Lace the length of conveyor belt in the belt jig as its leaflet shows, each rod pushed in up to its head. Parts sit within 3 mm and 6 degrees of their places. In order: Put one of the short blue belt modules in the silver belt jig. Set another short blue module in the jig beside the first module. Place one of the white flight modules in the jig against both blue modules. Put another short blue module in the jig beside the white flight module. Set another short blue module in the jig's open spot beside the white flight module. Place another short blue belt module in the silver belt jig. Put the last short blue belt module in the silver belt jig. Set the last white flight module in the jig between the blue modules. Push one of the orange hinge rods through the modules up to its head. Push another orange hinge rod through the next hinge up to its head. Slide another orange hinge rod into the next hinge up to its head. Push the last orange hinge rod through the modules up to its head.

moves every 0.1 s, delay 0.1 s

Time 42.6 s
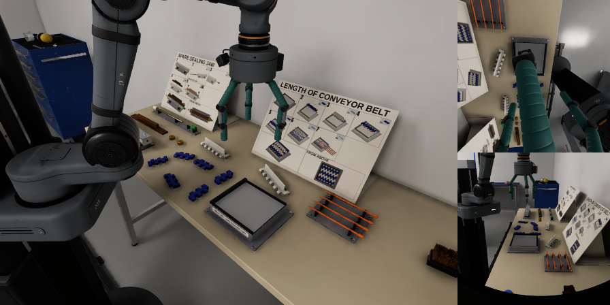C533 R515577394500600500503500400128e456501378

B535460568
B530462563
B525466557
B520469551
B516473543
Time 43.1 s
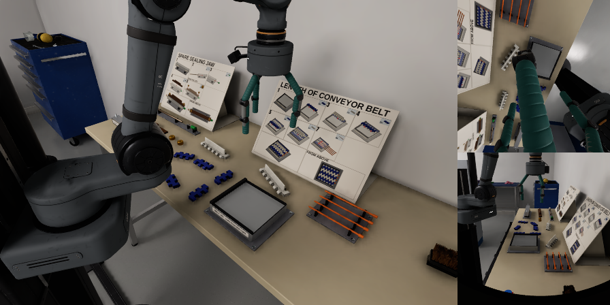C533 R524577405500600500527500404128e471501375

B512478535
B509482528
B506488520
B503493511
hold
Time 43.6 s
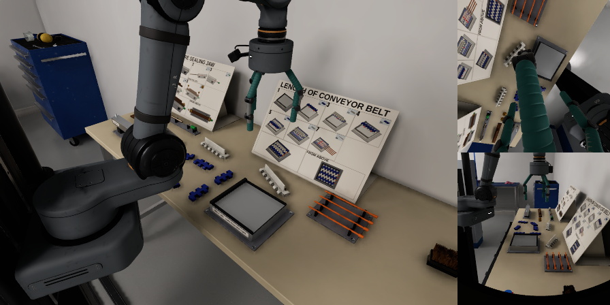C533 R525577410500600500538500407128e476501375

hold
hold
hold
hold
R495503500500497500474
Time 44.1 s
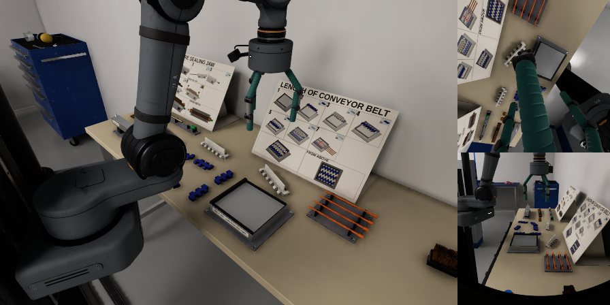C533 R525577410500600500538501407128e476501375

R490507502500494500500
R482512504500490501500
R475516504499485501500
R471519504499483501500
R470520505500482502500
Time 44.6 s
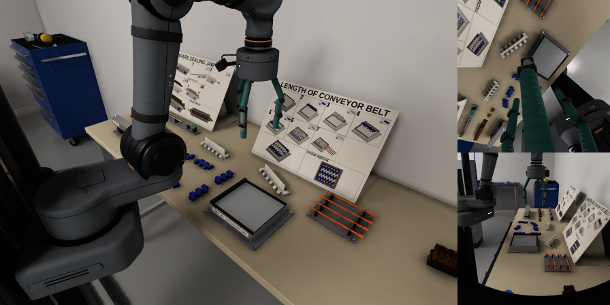C533 R516583412499600500555500416102e472500374

R470520505500482502500
R471519505500482502500
R470520505500482502500
R470520505500482502500
R470519505501483502500
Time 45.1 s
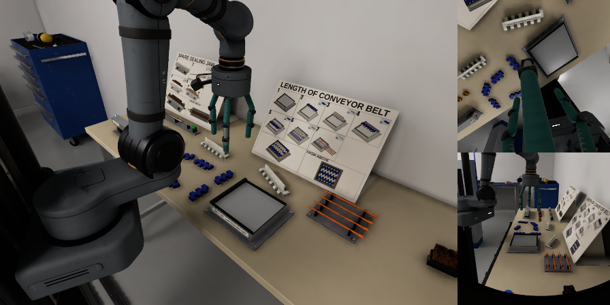C533 R499595415496600499580502440102e466499373

R470519505501483502500
R470520504500482502500
R470520505500482502500
R471520505501482502500
R470520505501482502500
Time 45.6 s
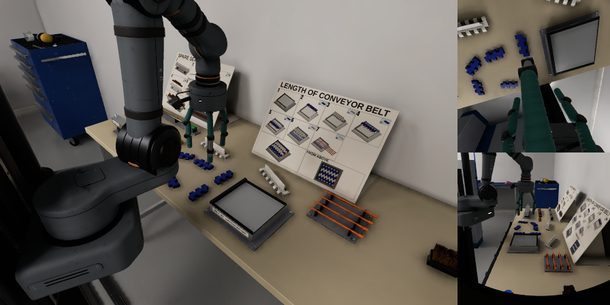C533 R482606418494600497595505470102e463499376

R470519504501482502500
R470519505501482503500
R471520505501483503500
R471520505501483502500
R471519505502482502500
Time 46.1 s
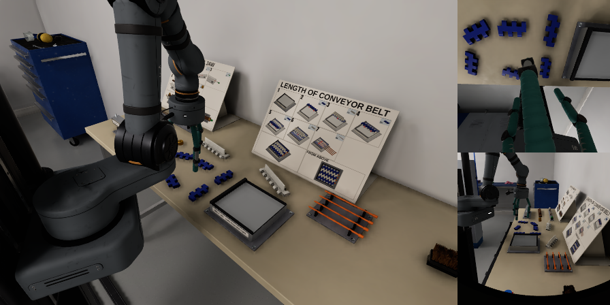C533 R466617421492600496600509504102e460500384

R470519505502482503500e498505518
R471519505501483503500e499508519
R473518505502483502500e496509518
R476515505502485502500e494508515
R481511503501489502500e495507511
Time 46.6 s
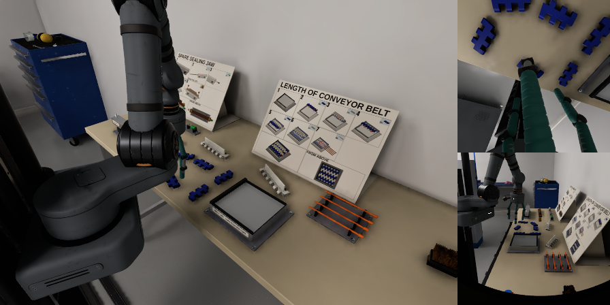C533 R450628425490599496592511538102e457503395

R488507502501494502500e498506505
R494504501501497502500e500504502
R497502501e501502500
hold
R500500500500500500500
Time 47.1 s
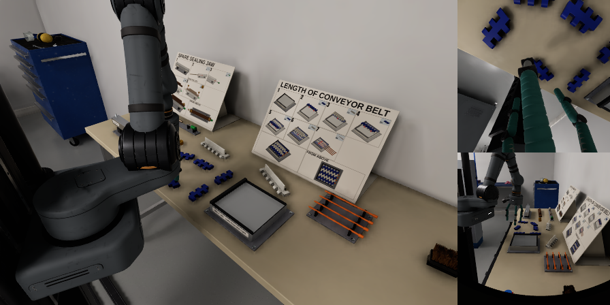C533 R445631426488599496588512546102e456506398

hold
hold
hold
R500505500
R500512500e502508506
R500517501e502512509
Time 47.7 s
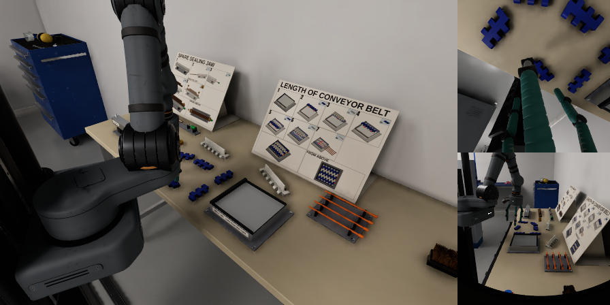C533 R445632425488599496588512546102e456507399

R500518500e501513509
R500515500e500510509
R500509500e500506505
R500503500
hold
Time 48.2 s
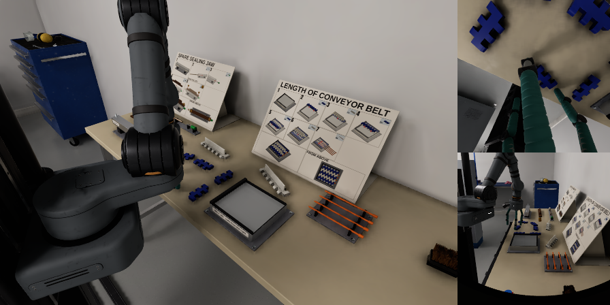C533 R445640426489599496588512546102e456512404

R500500500500500500484
hold
hold
hold
hold
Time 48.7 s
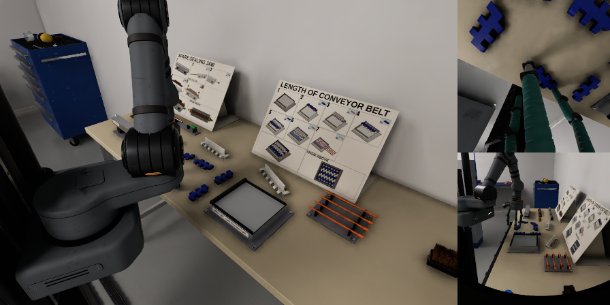C533 R445640426489599496588512546089e456513404

hold
R501495499
R504490498500499500500
R516486495501498500500
R529484491500496500500
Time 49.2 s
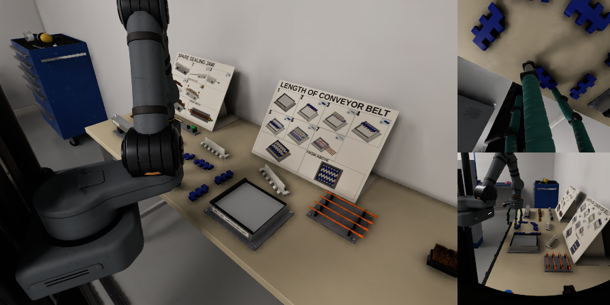C533 R446637425489599496588512547088e457511402

R541485487500495501500
R548487485500494501500
R550487484500493500500
R550487485501493500500
R551488485501494500500
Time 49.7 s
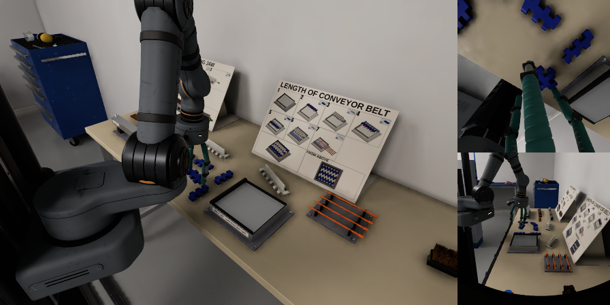C533 R471629417488599496582513556088e470507388

R551488485500494500500
R551488485500494499500
R551488485500493499500
R548490485500494500500
R545495487500495500500
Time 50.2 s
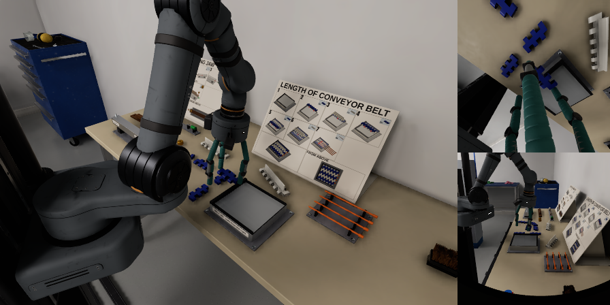C533 R499622408487599496574513566088e483507377

R536503490500495499500
R525509494500496499500
R512511497
R503509499
hold
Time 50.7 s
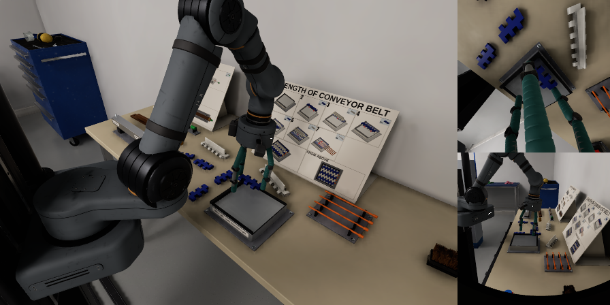C533 R513625403487599495570513571088e492510375

R499501501
hold
hold
hold
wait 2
R502504500
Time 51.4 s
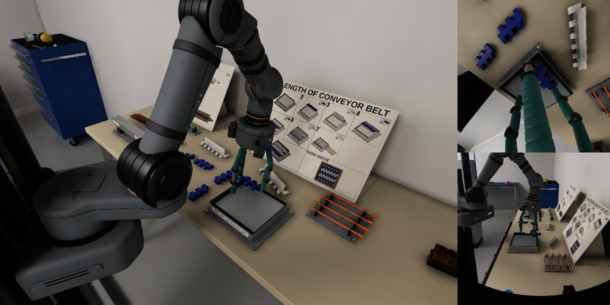C533 R513626403488599495570512571088e493511376

R503507500
R502507500499500499500
R500505500
R499505500500500500500
R500505500
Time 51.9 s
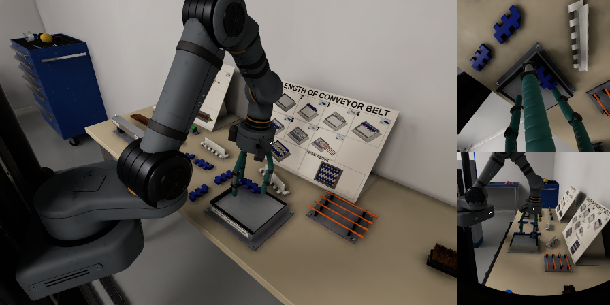C533 R513629403488599494570512570088e494512377

R500505500
R499505501
R499503501
R500502500
hold
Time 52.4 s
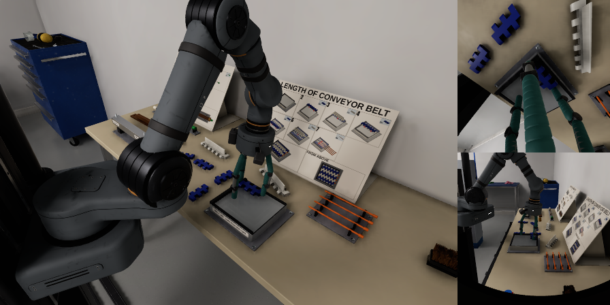C533 R513631403488599494570512570088e495513378

hold
hold
R500500500500500500507
hold
hold
hold
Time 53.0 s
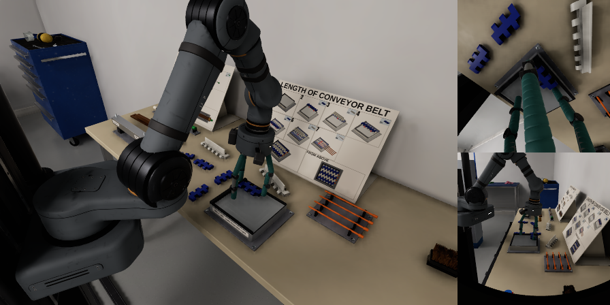C533 R513631403488599494570512570093e495513378

hold
hold
R500494500
R498487502
R491485509
R483488517500500500506
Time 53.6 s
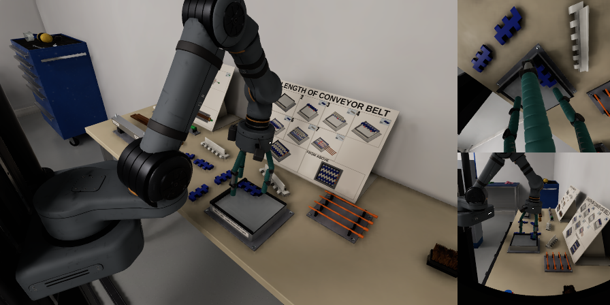C533 R512628404488599494570512570096e494512377

R474495527500499500500
R467502534499499500500
R464506537499499499500
R464507538
R463508538500499500500
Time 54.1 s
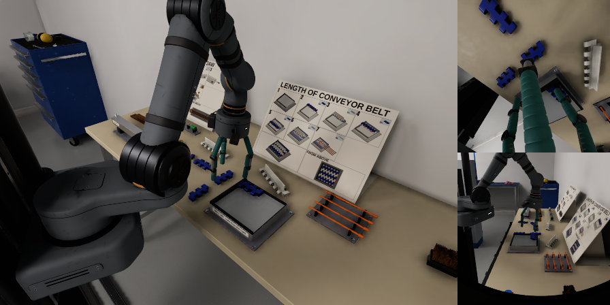C533 R496627421489599493569512571102e485511387

R464508537500499500500
R465508537500499500500
R467508535
R472506529501499500500
R478504522
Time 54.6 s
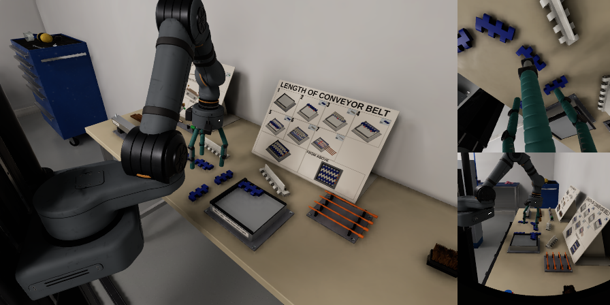C533 R479631440490599492568513572102e475516405

R487503514
R493502508500500500500
hold
R499500501
hold
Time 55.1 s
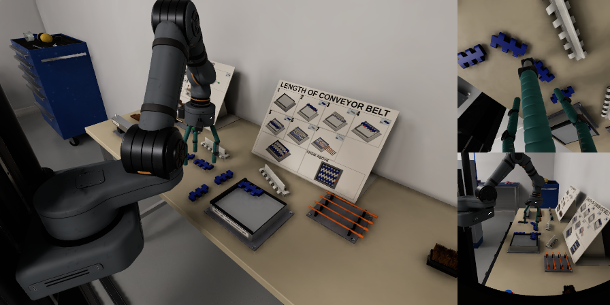C533 R472633447490599492568513572102e470518411

hold
hold
R500505500
R499510500
R499514500
R499516501
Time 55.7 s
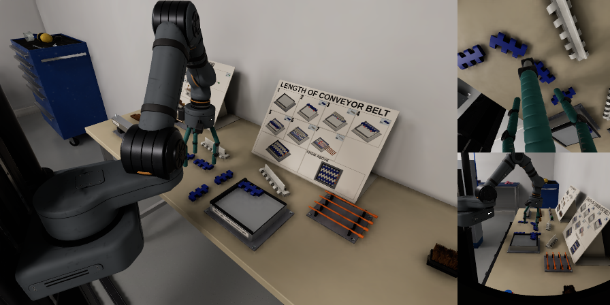C533 R472635447490599492568513572102e471519412

R500512501
R500507500
hold
hold
hold
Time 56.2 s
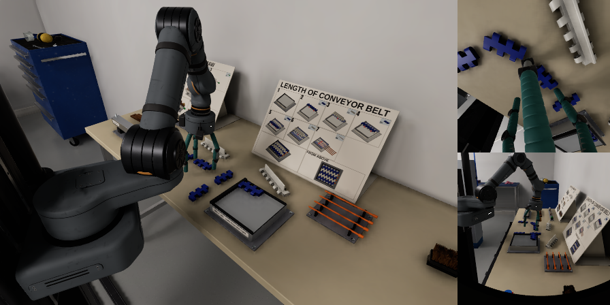C533 R472640447490599492568513572102e471522415

R500500500501500500485
hold
hold
hold
hold
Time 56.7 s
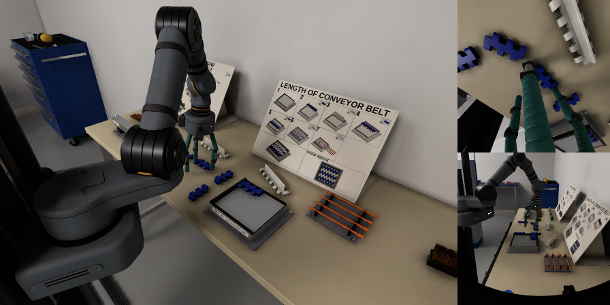C533 R472640447490599493568512573089e471522414

hold
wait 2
R500494500
R503487497
R511481488
R520480479500501500500
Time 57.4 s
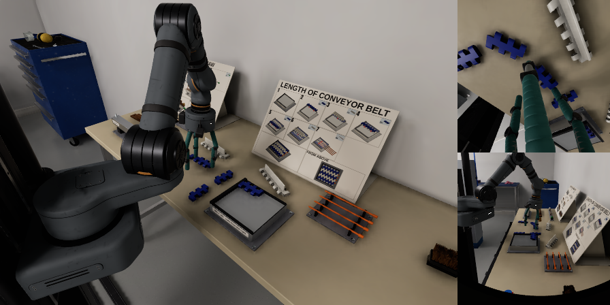C533 R473637446490599493568512573089e471520412

R528483470500501501500
R534487465
R536490463500501501500
R536492463501501501500
R536492463
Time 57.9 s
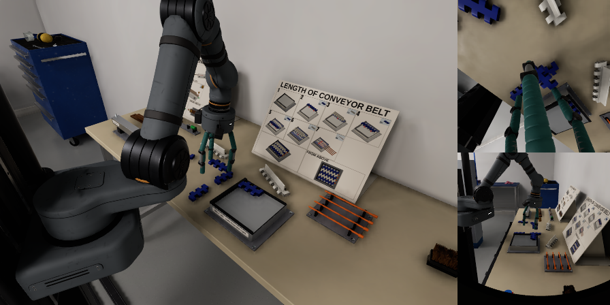C533 R490628428489599495569512572089e480513396

R536492463500500501500
R536492463500500501500
R537492463500501501500
R536492463500501501500
R536492464
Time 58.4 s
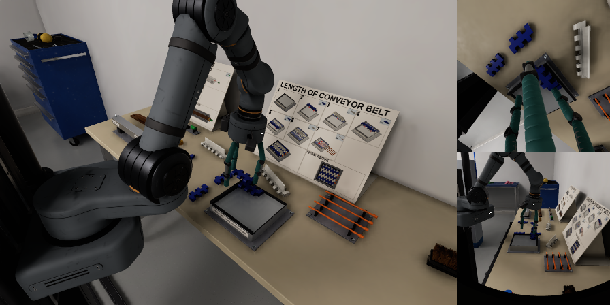C533 R509624407487599497569512571089e490510379

R535495465501500500500
R532499468
R524506475500501500500
R516512484
R508512493
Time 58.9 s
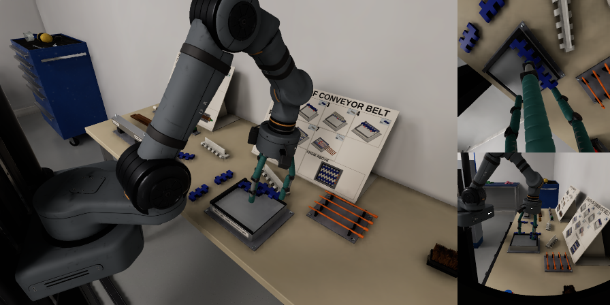C533 R525624390485599498569512571089e498511366

R503508498500500500500
R500504500
hold
hold
hold
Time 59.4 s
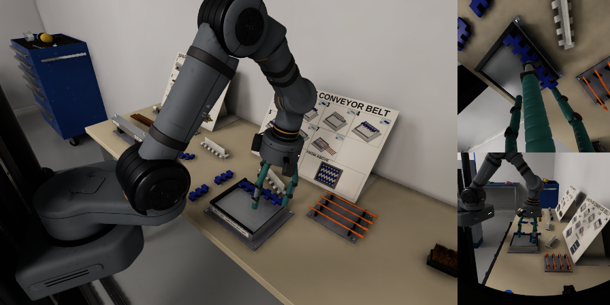C533 R527627389485599498569512571089e501513366

hold
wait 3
R501501500499500500500
R501503500
R500505501
R499506500
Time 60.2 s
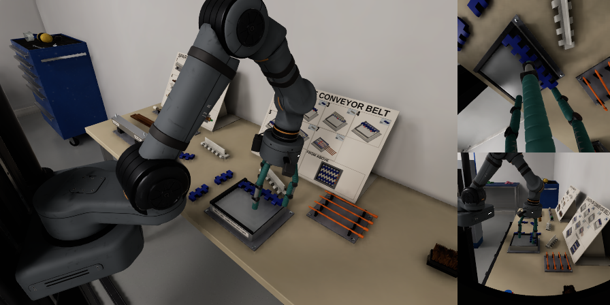C533 R527628389485599497569512571089e502513367

R500505500
R500505500
R499505501
R499503501
R500501500
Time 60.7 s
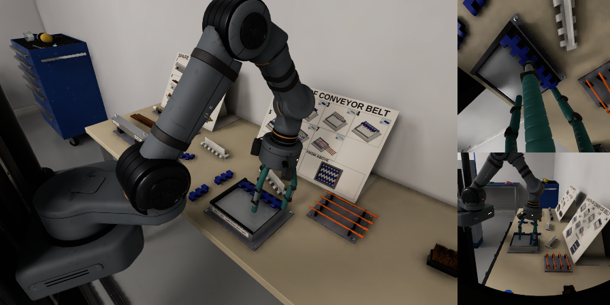C533 R527631389485599497569512571089e503515368

R500501500
hold
hold
R500500500500500500507
hold
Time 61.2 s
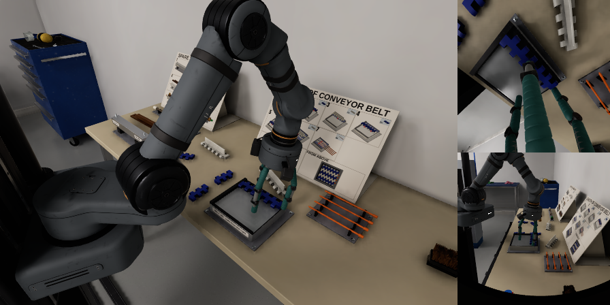C533 R527631389486599497569512571089e503515368

hold
hold
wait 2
R500496500
R500491501500501500500
R501490505500506499500
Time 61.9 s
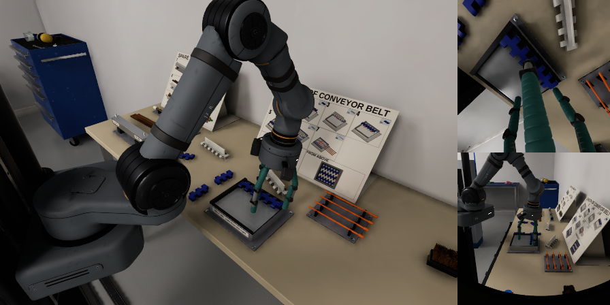C533 R527631389486599497569512571096e503514368

R503492509499511498460
R504495513498514498460
R504498516498516498460
R504500516498517498460
R504501515498518498460
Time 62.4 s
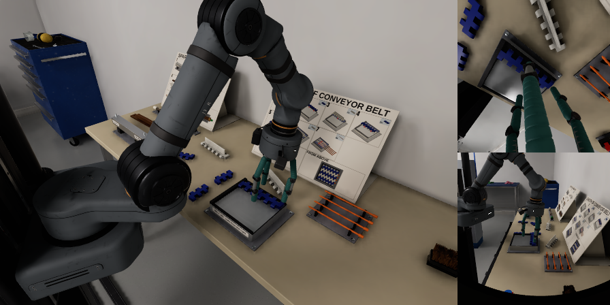C533 R528627394488599498581511557084e501513370

R504501516499518498460
R505501516499518498465
R504501516499518498500
R504501516499517497500
R504501516499517497500
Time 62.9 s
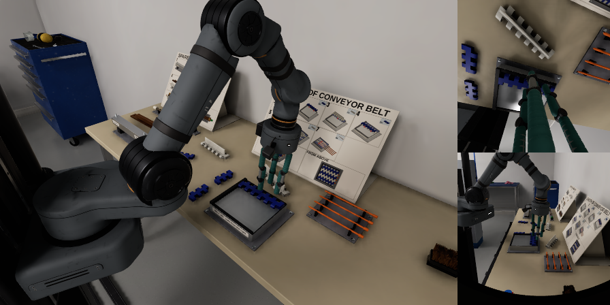C533 R531627403491600498597510522036e501515376

R504501516499518498500
R505501516499518498500
R504501516500517498500
R504501516500517498500
R504501516500518498500
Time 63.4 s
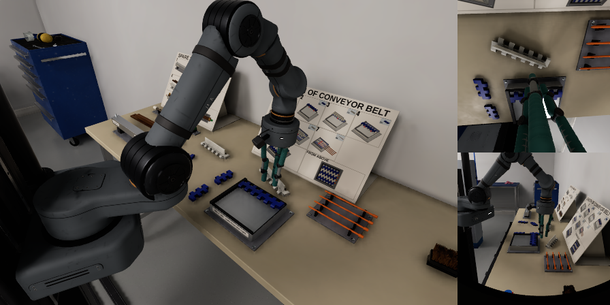C533 R533628411494600499599506492028e502517383

R505501516500518497500
R505501516500518497500
R504501516500518498500
R504501515500517498500
R504501514500516498500
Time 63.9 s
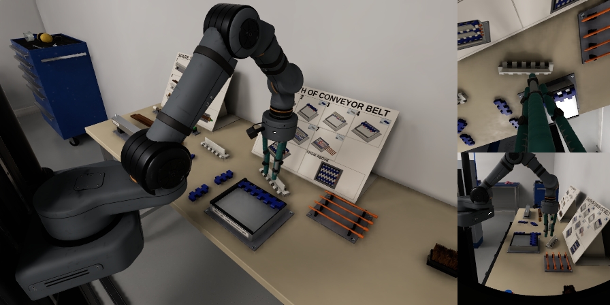C533 R536629421497600500590502455028e502519389

R504501513500514498500
R502501509500509499500
R501500505500505499500
hold
hold
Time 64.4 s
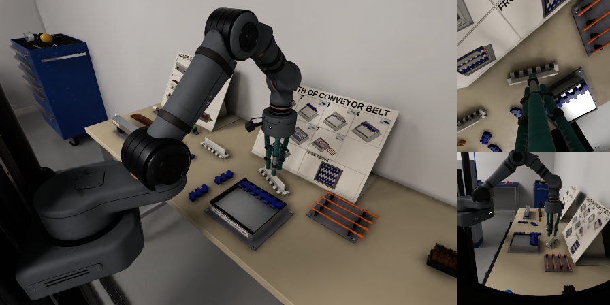C533 R537629426500600499578500438028e501521393

R500500500501500500500
hold
hold
hold
R501506499
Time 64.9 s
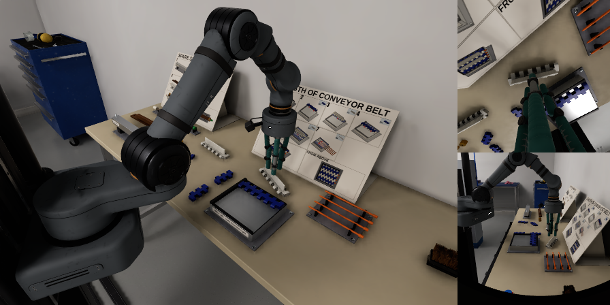C533 R537629426500600500577500437028e501521393

R502512499
R502516499
R501517499
R500513500
R500509500
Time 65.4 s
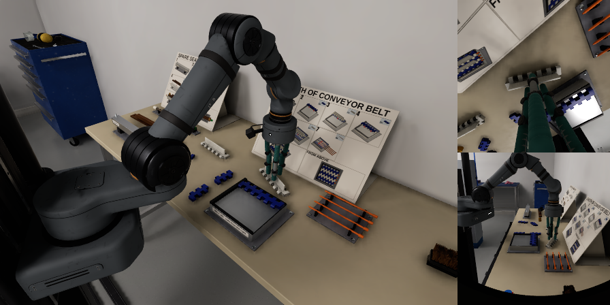C533 R538635426500600500577500437028e504524394

hold
hold
hold
R499500500500500500472
hold
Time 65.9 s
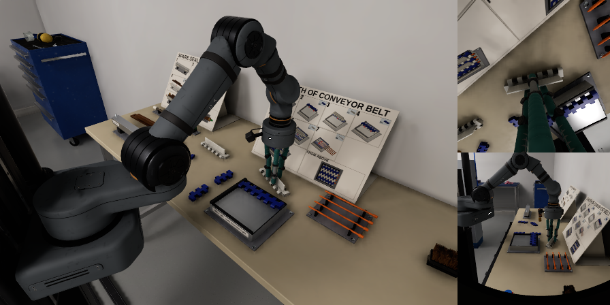C533 R538638426500600500577500437028e504525395

hold
hold
hold
hold
hold
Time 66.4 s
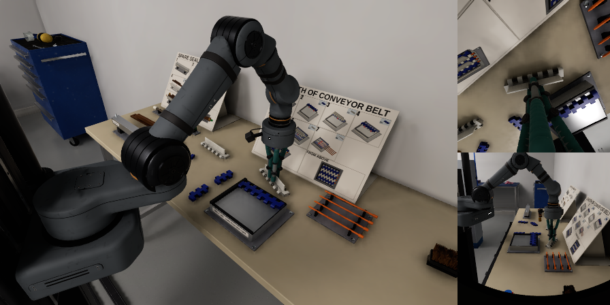C533 R538638426500600500577500437009e504525395

hold
hold
hold
R500494500
R500486499
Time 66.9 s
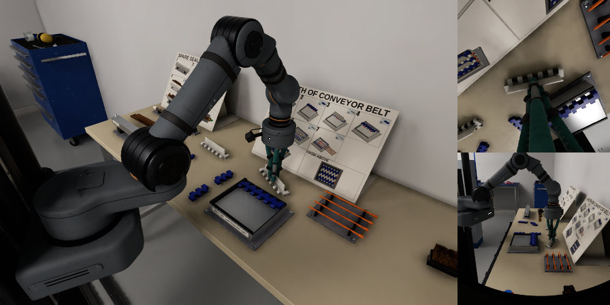C533 R538638426500600500577500437009e504525395

R498476495500498500500
R494471490500496500500
R488474481500493501500
R484481472500490501500
R479490465500487501500
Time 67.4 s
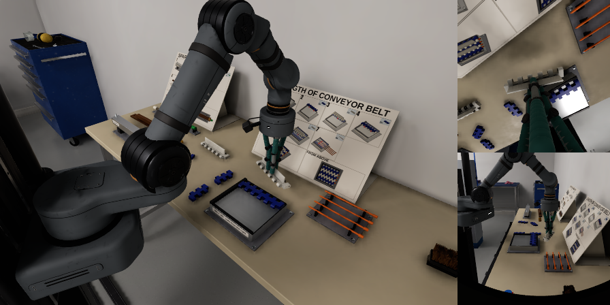C533 R534625420500600501582500443008e499517388

R476497460500485501500
R476500461500485501500
R479501465499486501500
R483502472499489502500
R488503479499492502500
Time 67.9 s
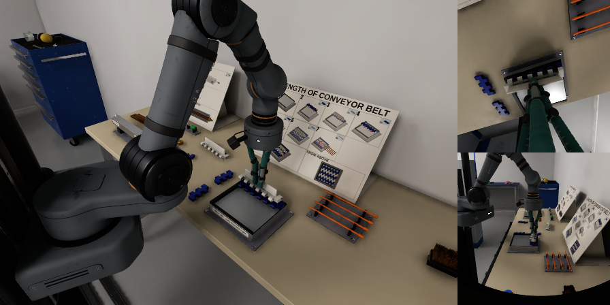C533 R522623400500600501595501467008e491507373

R492503487500495501500
R496502493
R498501497499499500500
hold
R500500501500500500500
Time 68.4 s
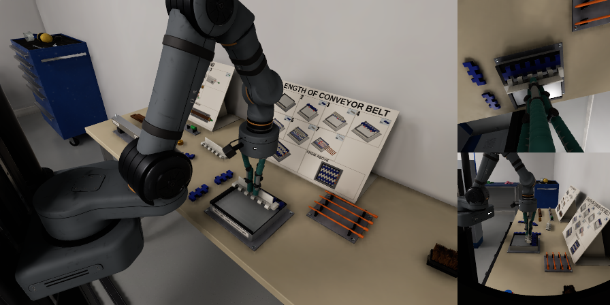C533 R518625395499600501597502474008e489506369

R500500500
hold
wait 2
R501500500
hold
R501502499
